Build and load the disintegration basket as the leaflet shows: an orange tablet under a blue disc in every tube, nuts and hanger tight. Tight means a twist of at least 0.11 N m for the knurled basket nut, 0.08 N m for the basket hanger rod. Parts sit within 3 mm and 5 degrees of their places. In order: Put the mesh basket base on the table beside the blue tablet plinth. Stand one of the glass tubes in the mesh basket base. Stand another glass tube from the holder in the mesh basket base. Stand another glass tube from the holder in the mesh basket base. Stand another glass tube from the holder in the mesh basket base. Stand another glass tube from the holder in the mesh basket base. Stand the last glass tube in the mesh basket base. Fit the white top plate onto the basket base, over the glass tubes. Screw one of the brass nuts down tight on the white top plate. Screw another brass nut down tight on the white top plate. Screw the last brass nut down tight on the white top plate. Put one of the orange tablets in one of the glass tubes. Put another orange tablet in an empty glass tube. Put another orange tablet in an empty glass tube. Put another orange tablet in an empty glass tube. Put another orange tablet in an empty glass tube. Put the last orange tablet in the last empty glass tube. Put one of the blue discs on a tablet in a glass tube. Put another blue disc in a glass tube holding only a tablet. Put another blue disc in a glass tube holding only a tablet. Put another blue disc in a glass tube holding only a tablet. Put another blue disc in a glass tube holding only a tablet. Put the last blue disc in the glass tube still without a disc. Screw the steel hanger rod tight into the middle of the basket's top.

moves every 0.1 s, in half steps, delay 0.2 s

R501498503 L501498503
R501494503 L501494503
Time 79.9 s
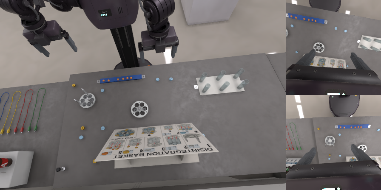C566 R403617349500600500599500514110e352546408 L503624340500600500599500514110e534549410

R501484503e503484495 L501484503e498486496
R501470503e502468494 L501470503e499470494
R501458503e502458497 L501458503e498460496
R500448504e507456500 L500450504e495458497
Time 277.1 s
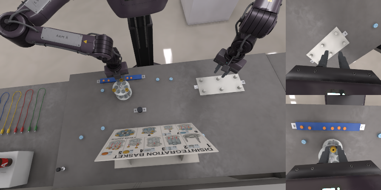C566 R452679348500600500598500518025e383586350 L580665343500600500426500567030e611568404

R499500502500414500500
R499498502500396500500e506488494
R499498502500392500500
R498500503500392500500e506486494
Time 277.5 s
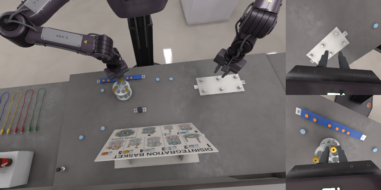C566 R452679348500600500574500567025e384585350 L580665343500600500426500567030e611568404

R498500503500392500500
R499498502500392500500
R499498502500394500500e503488495
R498500503500394500500
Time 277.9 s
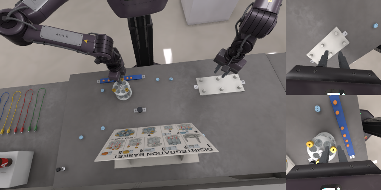C566 R452679348500600500500500600025e384582349 L580666343500600500426500567030e611568404

R499500502498392499500e505486496
R499500502500392500500
R499498502500392500500
R499498502500394500500e507482493
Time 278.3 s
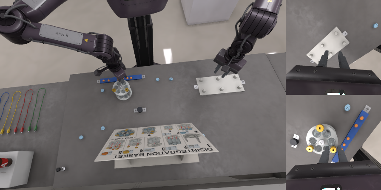C566 R452679348500600500426500567025e386579348 L580666343500600500426500567030e611568404

R499498502500394500500
R499500502500392500500
R498500503500392500500
R499498502500394500500e508482495
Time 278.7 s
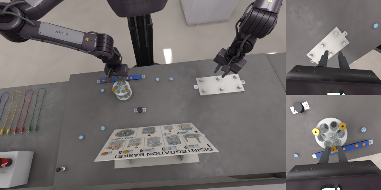C566 R452680348500600500400500491025e387576347 L580666343500600500426500567030e611567403

R499498502500394500500
R499498502500392500500
R497500501500392500500e510478495
R497500501501394498500e503492499
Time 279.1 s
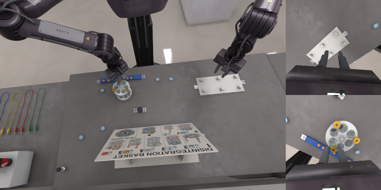C566 R452679348499600500440500420025e389573346 L580665343500600500426500567030e611568403

R499498502501394498500e496504502
R498500503500392500500
R499498502500392500500
R499498502500392500500e500506500
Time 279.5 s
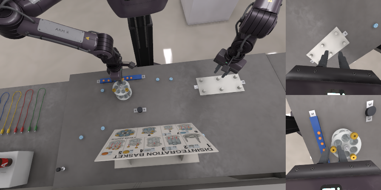C566 R452679348500600500518500402025e389571346 L580665343500600500426500567030e611568403

R499500502500396500491
R496500502500412500500
R497498501498432499500
R499500502500462500500
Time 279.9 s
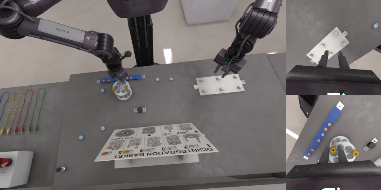C566 R452679348500600500581500442025e390571345 L580666343500600500426500567030e611568404

R499500502500488500500
hold
hold
R499498502500500500495
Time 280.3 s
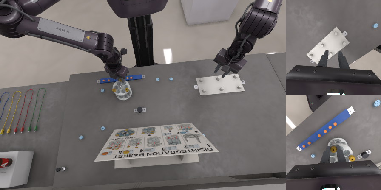C566 R452679348500600500590500457019e390570345 L580666343500600500426500567030e611568404

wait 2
R499498502500548500500
R499500502500594500500
R497500501500606500500
R497498501500606500500e496512502
R499498502500608500500
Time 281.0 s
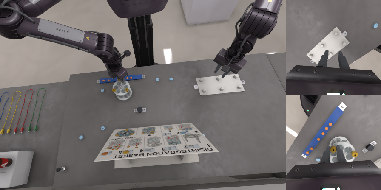C566 R452679348500600500562500421019e388573346 L580665343500600500426500567030e611568404

R499500502500608500500
R499500502498608499500
R499498502498608499500e494510501
R499498502500606500500
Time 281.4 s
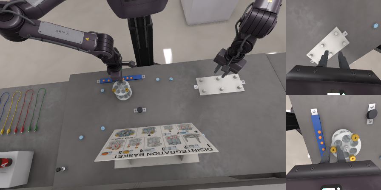C566 R452679348500600500483500401019e386577347 L580665343500600500426500567030e611568404

R499500502500606500500
R498500503500608500500
R498498503500608500500
R498498503500608500500e499508502
